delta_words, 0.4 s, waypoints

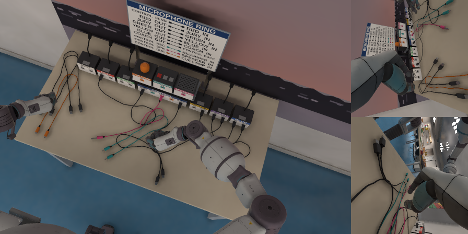R -10 1393 401, -50 71 50, -77 -10 -63, 12, tips 21 35 153, 24 81 155, 9 54 93. L -486 1266 533, -13 70 71, -98 1 -19, 12, tips 21 -35 154, 23 -81 155, 8 -54 93. Base. Camera 1477, 7 94 34, 100 -7 0

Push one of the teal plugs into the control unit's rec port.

R left 101 up 2 near 45 tipaway 2 ccw 26 tipleft 2 open 1t499499501i500500500m500500499 L right 0 open 1t500500500i500500500m500500500 B500500500
